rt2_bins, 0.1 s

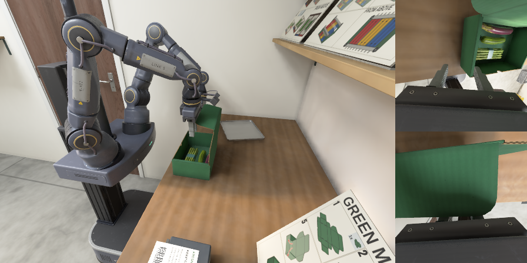R 443 -58 1017, 1 7 -100, -1 -100 -7, 30. L 417 177 945, 0 -38 -93, -1 -93 38, 55. Base. Camera 593 -679 1381, -18 85 -50, 98 21 0

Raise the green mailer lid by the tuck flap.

0 125 110 129 135 128 128 185 134 138 133 125 127 128 127 128 128 128
